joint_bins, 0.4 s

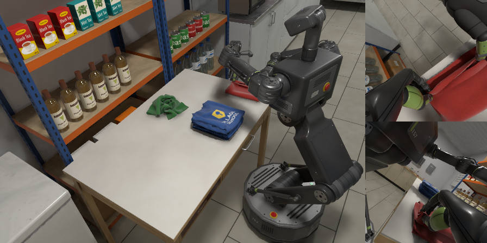R joints 55 57 -76 105 143 -60 -92, 328 -99 864, -19 54 -82, -27 78 57, 1, tips 11 40 123, 24 54 127, 4 58 126, -13 53 122, -29 54 110. L joints 97 -5 -115 54 111 -72 -16, 514 -30 868, -19 54 -82, -28 77 57, 1, tips 17 -36 124, 21 -54 126, 3 -50 125, -13 -52 122, -29 -54 110. Torso joints 375. Base. Camera -631 1085 1872, 66 -40 -64, -58 -81 -10

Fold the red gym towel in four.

128 128 128 128 128 128 128 91 128 113 129 128 139 127 128 135 129 129 134 127 129 137 127 128 128 128 128 128 128 128 92 127 143 130 128 117 127 129 118 127 128 121 127 130 121 127 128 128 128 128
